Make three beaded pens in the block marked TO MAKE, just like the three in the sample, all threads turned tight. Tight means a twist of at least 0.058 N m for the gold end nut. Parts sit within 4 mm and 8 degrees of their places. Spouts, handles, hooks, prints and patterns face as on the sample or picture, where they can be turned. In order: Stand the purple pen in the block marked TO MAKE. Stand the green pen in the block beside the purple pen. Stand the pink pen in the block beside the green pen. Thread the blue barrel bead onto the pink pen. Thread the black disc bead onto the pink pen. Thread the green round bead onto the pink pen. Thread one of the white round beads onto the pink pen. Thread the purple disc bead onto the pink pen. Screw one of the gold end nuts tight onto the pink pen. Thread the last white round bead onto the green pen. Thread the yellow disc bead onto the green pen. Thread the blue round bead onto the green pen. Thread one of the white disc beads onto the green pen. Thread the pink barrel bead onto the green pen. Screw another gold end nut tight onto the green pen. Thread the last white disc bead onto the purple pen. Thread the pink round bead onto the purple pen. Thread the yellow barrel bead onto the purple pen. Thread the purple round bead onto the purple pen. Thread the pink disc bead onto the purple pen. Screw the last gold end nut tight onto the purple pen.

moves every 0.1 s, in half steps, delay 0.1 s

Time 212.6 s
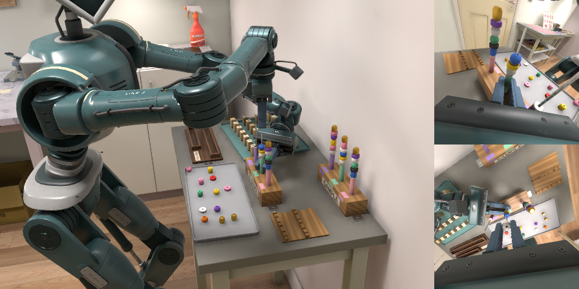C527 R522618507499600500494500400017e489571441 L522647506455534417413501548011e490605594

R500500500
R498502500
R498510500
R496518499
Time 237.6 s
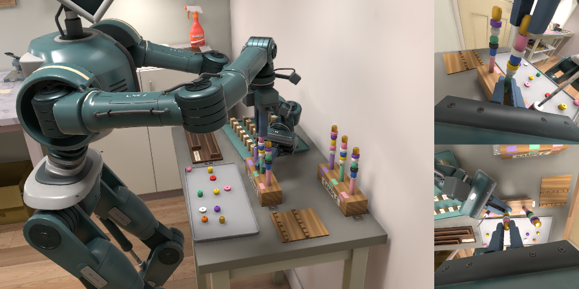C527 R521624507499600500521500402013e490574440 L522647506455534417413502549011e490605594

R500500500500614500500e498488499
R500500500500616500500
R500500500500614500500
R500500500500614500500
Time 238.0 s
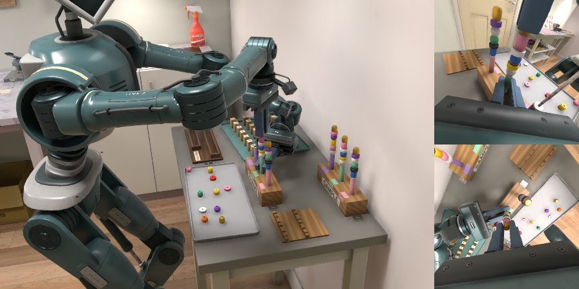C527 R521624507499600500442500419013e489572440 L522647506455533417413501548011e490605594

R500500500500616500500
R500500500500616500500
R500500500500614500500
R500500500498614500500e499486502
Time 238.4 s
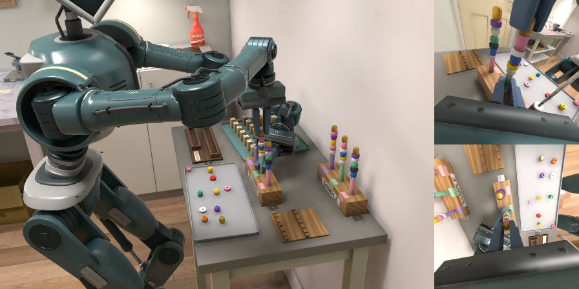C527 R521624507499600500401499488013e489571440 L522647506455533417413501548011e490605594

R500500500498614500500
R500500500500614500500
R500500500500616500500
R500500500500616500500
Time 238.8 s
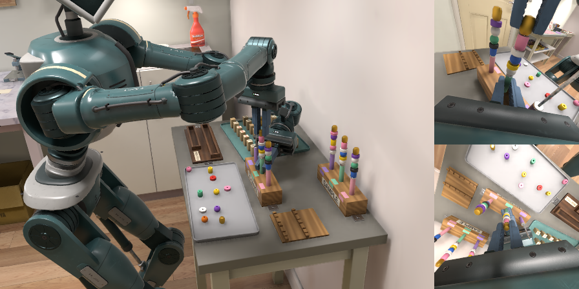C527 R521624507499600500424499565013e489569440 L522647506455534417413501548011e490605594

R500500500500614500500
R500500500500614498500e496482501
R500500500500614498500
R500500500498614500500
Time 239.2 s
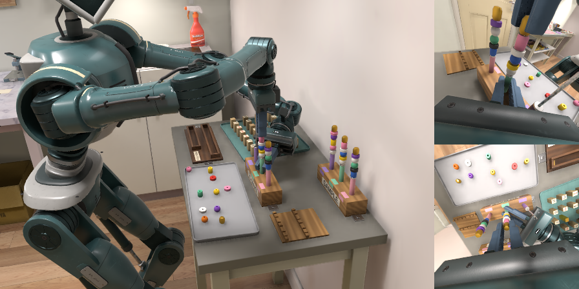C527 R521624507499600500498500600013e488567440 L522647506455534417413501548011e490605594

R500500500500616500500
R500500500500616500500
R500500500500614500500
R502500500500616500500
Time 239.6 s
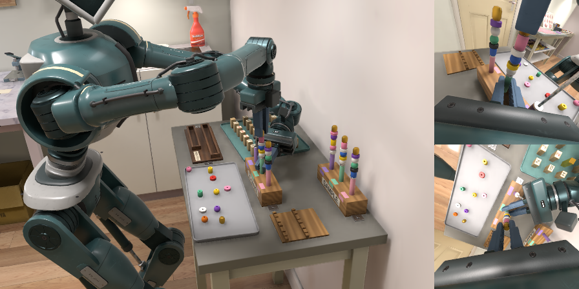C527 R521624507499600500573500569013e488564440 L522647506455534417413501548011e490605594

R500500500500616500500
R500500500500604500500
R500500500500584500500e497482505
R500500500500554500500
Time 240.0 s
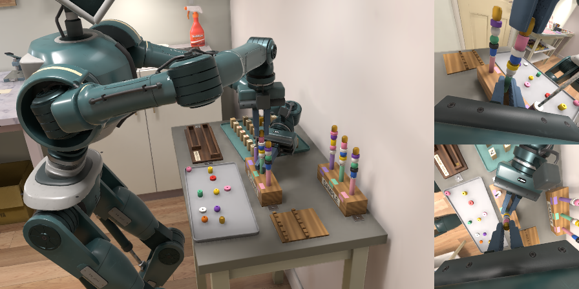C527 R521624507499600500600501498013e488562441 L522647506455534417413501548011e490605594

R500500500500526500500
hold
hold
R500500500500498500510
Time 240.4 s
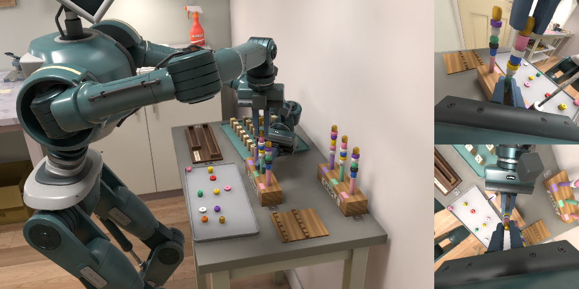C527 R521624507499600500598501480013e487560441 L522647506455534417413501548011e490605594

hold
hold
hold
hold
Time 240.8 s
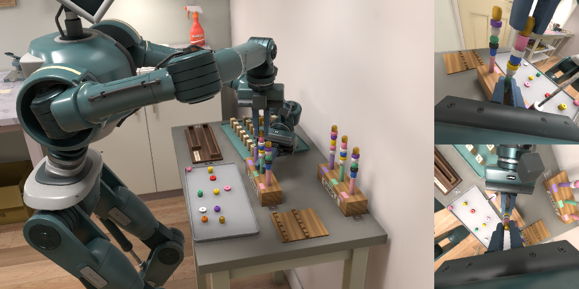C527 R521624507499600500598501481013e487560441 L522647506455534417413501548011e490605594

hold
R500500500500496500500
R500500500500476500500
R502500500500448500500
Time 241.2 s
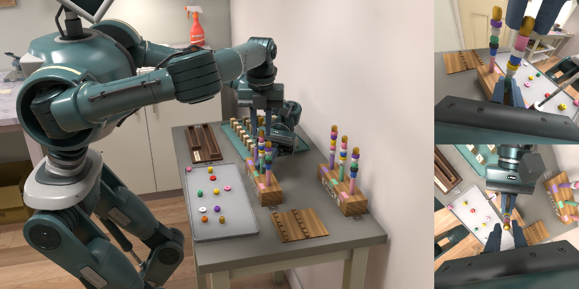C527 R521624507499600500599501484023e487560441 L522647506455534417413501548011e490605594

R502500500500418500500
R500500500500398500500
R498500500500388500500
R500500500500386500500
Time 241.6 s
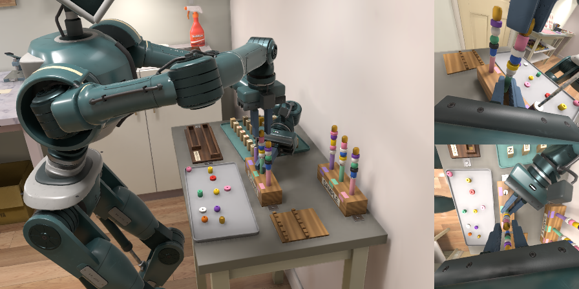C527 R521624507499600500590501544023e488562441 L522647506455534417413501548011e490605594

R500500498498384500500
R500500500500386500500
R500500500500386500500
R500502500500386500500
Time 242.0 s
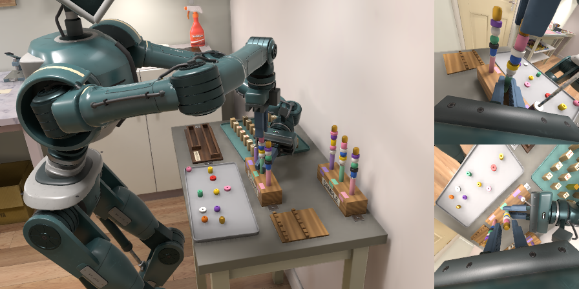C527 R521624507499600500528500596023e488565440 L522647506455534417413501548011e490605594

R500500500500384500500
R500500500500384500500
R500500500500384500500
R500500500500386500500
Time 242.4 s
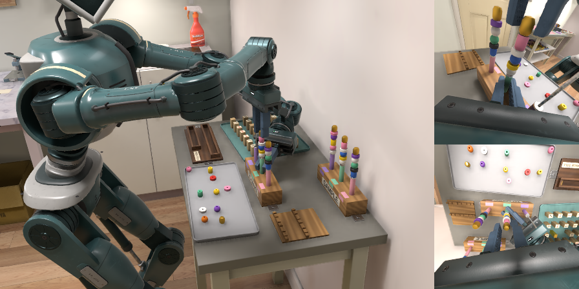C527 R521624507499600500447500585023e489568440 L522647506455534417413501548011e490605594

R500500500500386500500
R500502500500386500500e500504498
R500500500500386500500
R500500500500384500500
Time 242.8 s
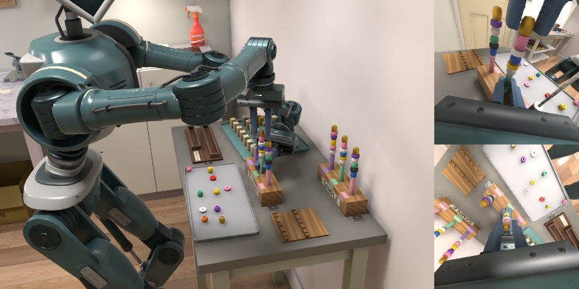C527 R521624507499600500402499518023e489570440 L522647506455534417413501548011e490605594

R500500500500384502500
R500500500500386502500
R500500502500386500500
R500500502500386500500
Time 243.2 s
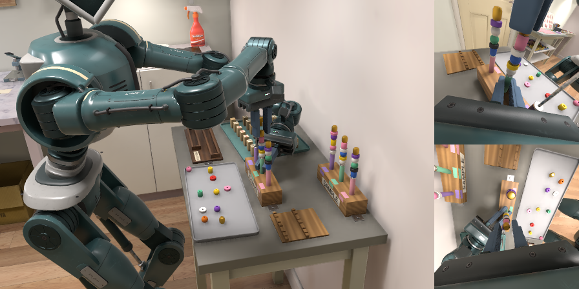C527 R521624507499600500421499439023e489572440 L522647506455534417413501548011e490605594

R500500500500386500500
R500500500500384500500
R500500500500384500500
R500500500500384500500
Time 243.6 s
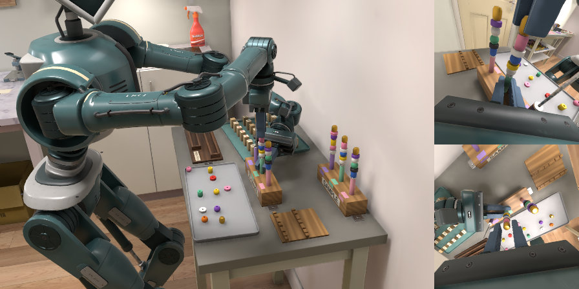C527 R521624507499600500492500400023e490574440 L522647506455534417413501548011e490605594

R500500500500386500500e500500500
R500500500500390500500
R500500500500406500500
R500502500500430500500
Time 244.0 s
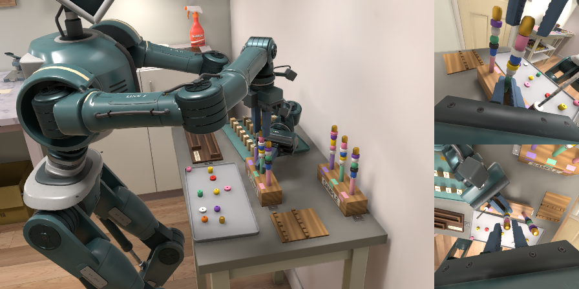C527 R521624507499600500567501426023e490574440 L522647506455534417413501548011e490605594

R500500500500460500500
hold
hold
R500500500500500500484
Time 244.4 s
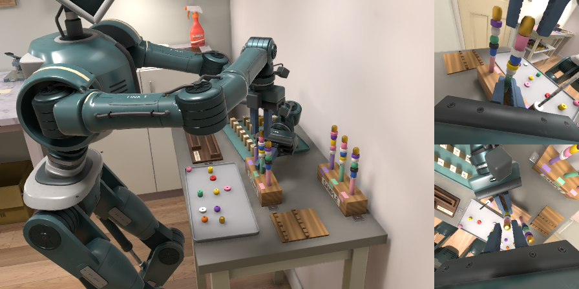C527 R521624507499600500583501445023e490575440 L522647506455534417413501548011e490605594

hold
hold
hold
R500500500500506500500
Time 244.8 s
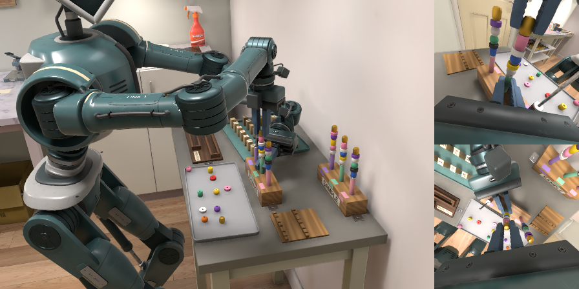C527 R521624507499600500583501445013e490575440 L522647506455534417413502549011e490605594

R500500500500526500500
R500500500500552500500
R500500500500582500500
R500500500500602500500
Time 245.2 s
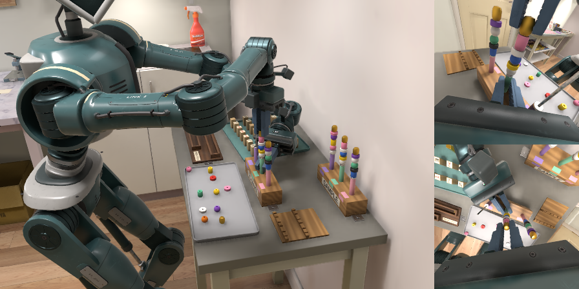C527 R521624507499600500566501425013e490575440 L522647506455534417413502549011e490605594

R500500500500612500500
R500500500500614500500e498486499
R500500500500614500500
R500500500500614500500
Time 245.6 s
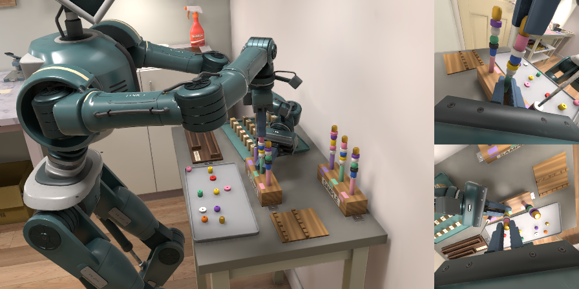C527 R521624507499600500491500400013e489573440 L522647506455534417413501548011e490605594

R500500500500616500500
R500500500498616500500
R500500500498614500500
R500500500500614500500
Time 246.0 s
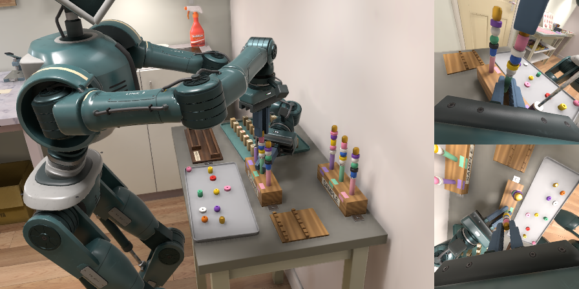C527 R521624507499600500420499440013e489572440 L522647506455533417413501548011e490605594

R500500500500614500500
R500500500500616500500
R500500500500614500500
R500500500500614500500
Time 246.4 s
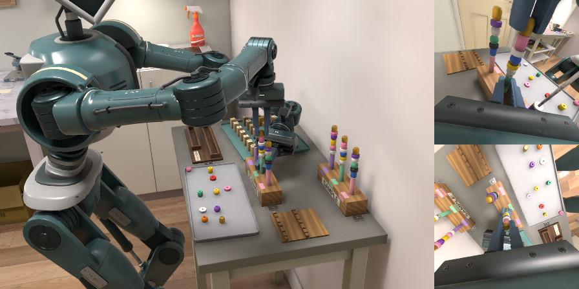C527 R521624507499600500402499519013e489571440 L522647506455533417413501549011e490605594

R500500500500616500500e498484500
R500500500500616500500
R500500500500614500500
R500500500500614500500
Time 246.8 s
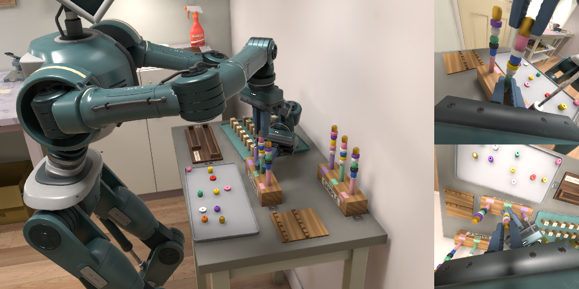C527 R521624507499600500448499585013e489568440 L522647506455534417413501548011e490605594

R500500500498616500500
R500500500498614500500
R500500500500614498500
R500500500500614498500
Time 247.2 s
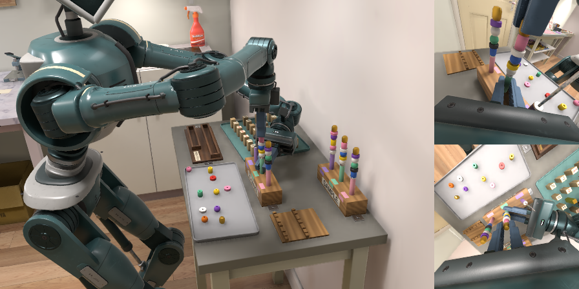C527 R521624507499600500528500596013e489566440 L522647506455533417413501549011e490605594

R500500500500616500500e497482503
R500500500500616502500
R502500500500616500500
R502500500500614500500
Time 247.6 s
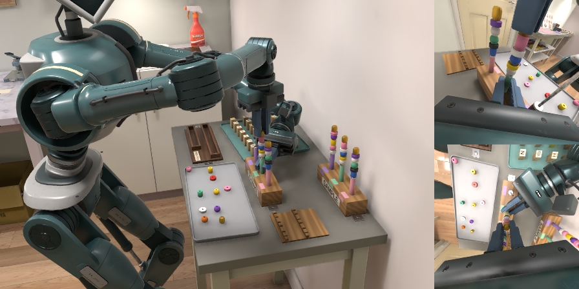C527 R521624507499600500590501544014e488563441 L522647506454534418413501549011e490605594

R500500500500596500500
R500500500500572500500
R500500500500540500500
hold
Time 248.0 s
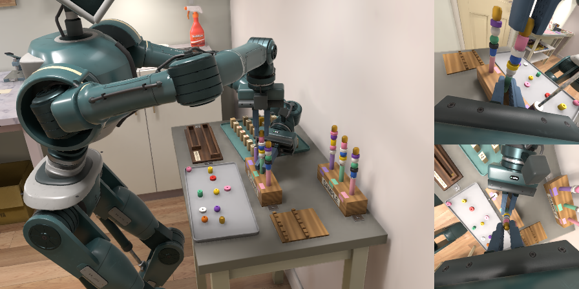C527 R521624507499600500599501484013e488561441 L522647506454534418413501549011e490605594

hold
hold
R500500500500500500510
hold
hold
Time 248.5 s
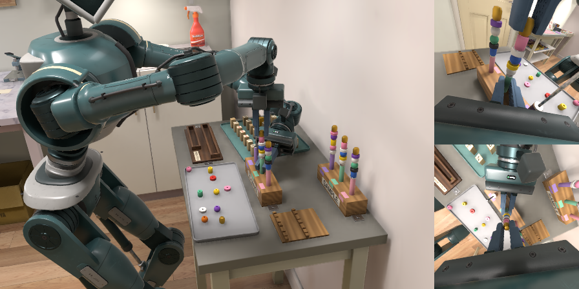C527 R521624507499600500598501481014e487561441 L522647506455534418413501549011e490605594

hold
R500500500500486500500
R500500500500462500500
R500502500500432500500
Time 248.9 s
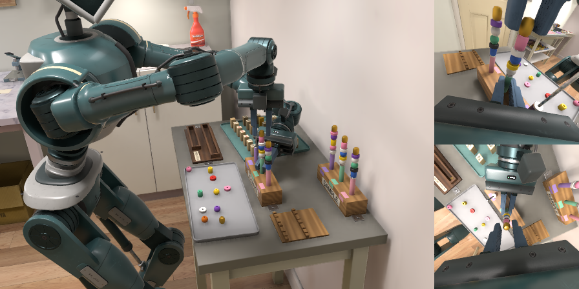C527 R521624507499600500599501485023e487561441 L522647506455534417413501548011e490605594

R500502500500406500500
R500500500500392500500
R500500500500388500500
R500500500500386500500
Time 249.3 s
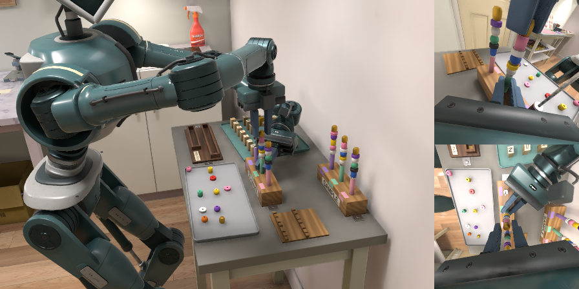C527 R521625507499600500589501545023e488564441 L522647506455534417413501548011e490605594

R500500500500384500500
R500500500500386500500
R500500500500386500500e500502500
R500500500500386500500
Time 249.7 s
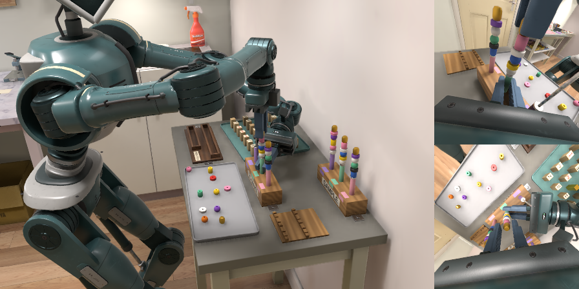C527 R521625507499600500527500596023e489567440 L522647506455534417413501548011e490605594

R500500500500384500500
R500500500500386500500
R500500500500386500500
R500500500500384500500
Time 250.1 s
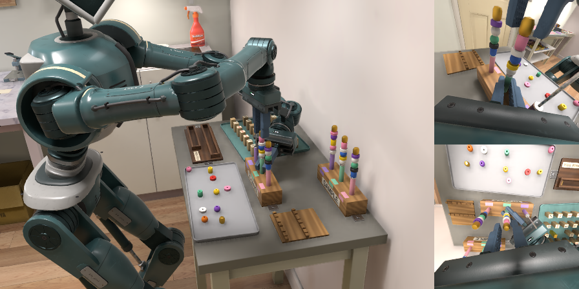C527 R521624507499600500447500585023e489568440 L522647506455534417413501548011e490605594

R500500500500384500500
R500500500500386500500
R500500500500386500500
R500500500500386500500
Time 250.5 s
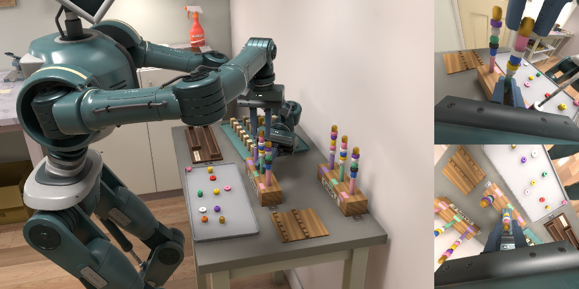C527 R521625507499600500402499517023e489570440 L522647506455534417413501548011e490605594

R500500500500386500500
R500500500500386500500
R500500500500384500500
R500502500500384500500
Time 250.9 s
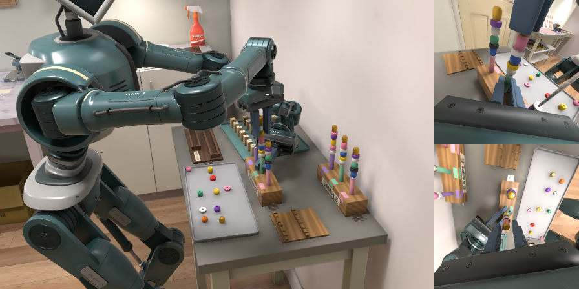C527 R521624507499600500421500439023e489572440 L522647506455534417413501548011e490605594

R500500502500386500500
R500500502500386500500
R500500500500384500500e500498502
R500500498498384500500
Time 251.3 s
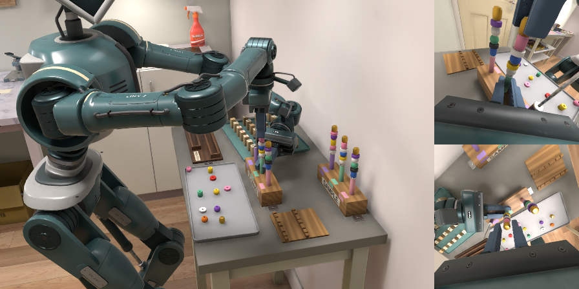C527 R521624507499600500492500400023e490574440 L522647506455534417413501548011e490605594

R500500500500386500500
R500500502500396500500
R500500500500416500500
R500500500500446500500
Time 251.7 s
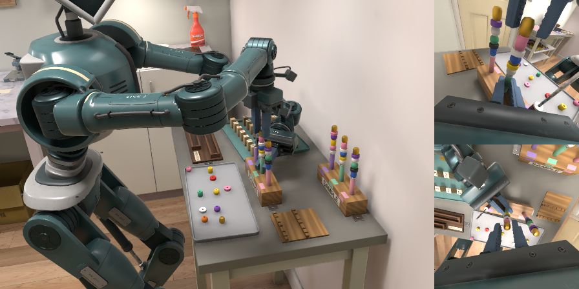C527 R521625507499600500567501425023e490575440 L522647506455534417413501548011e490605594

R500500500500476500500
hold
R500500500
R500500500500500500484
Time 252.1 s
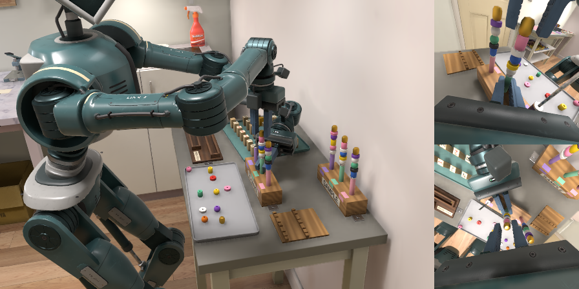C527 R521625507499600500583501444023e490575440 L522647506455534417413501548011e490605594

hold
hold
hold
hold
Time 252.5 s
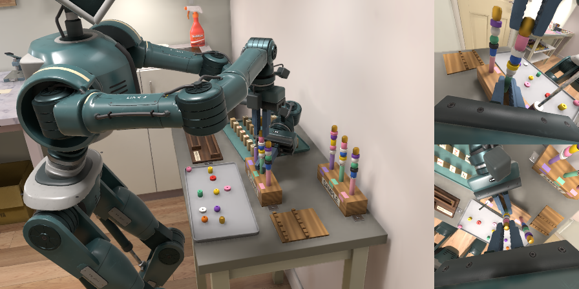C527 R521624507499600500583501444013e490575440 L522647506455534417413501549011e490605594

hold
R500500500500510500500
R500500500500530500500
R500500500500552500500
R500500500500572500500
